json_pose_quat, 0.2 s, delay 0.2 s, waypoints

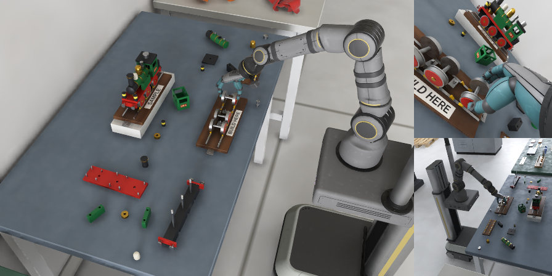R 524 -81 75, 1 0 -100, 100 -2 1, 46, tips 13 10 105, 20 68 106, 5 69 105. Base. Camera 254 996 1061, 21 -64 -74, -95 -30 -1
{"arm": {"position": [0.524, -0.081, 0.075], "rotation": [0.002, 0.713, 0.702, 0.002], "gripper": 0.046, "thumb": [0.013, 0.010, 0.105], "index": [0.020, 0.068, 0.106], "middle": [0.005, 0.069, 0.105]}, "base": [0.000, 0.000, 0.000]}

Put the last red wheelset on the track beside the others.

{"arm": {"position": [0.526, -0.069, 0.067], "rotation": [0.002, 0.713, 0.701, 0.000], "gripper": 0.031, "thumb": [0.014, 0.032, 0.101], "index": [0.019, 0.057, 0.104], "middle": [0.005, 0.059, 0.103]}}
